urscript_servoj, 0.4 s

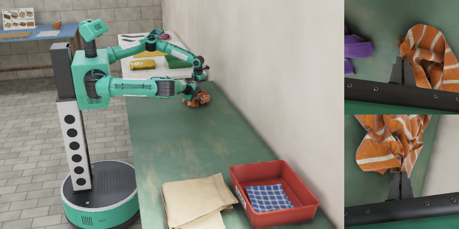R joints 94 27 -111 96 -130 36 -30, 714 -8 68, 60 43 -67, 55 39 74, 2. L joints 101 18 -121 60 113 -72 54, 759 167 58, 1 1 -100, 31 -95 0, 2. Torso joints 548. Base. Camera 226 -1994 968, 14 88 -45, 99 -17 -3
servoj([1.6487, 0.4728, -1.9289, 1.6775, -2.2762, 0.6280, -0.5268]) # right
rq_move(250) # right
servoj([1.7667, 0.3094, -2.1140, 1.0407, 1.9801, -1.2587, 0.9347]) # left
rq_move(250) # left
set_torso([0.548])
set_base([0.000, 0.000, 0.0000])

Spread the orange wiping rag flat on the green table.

servoj([1.7001, 0.5219, -1.9268, 1.6893, -2.0830, 0.5779, -0.5893]) # right
rq_move(255) # right
servoj([1.8136, 0.3520, -2.0740, 1.1275, 1.9358, -1.2463, 0.7300]) # left
rq_move(254) # left
set_base([0.000, 0.000, 0.0001])
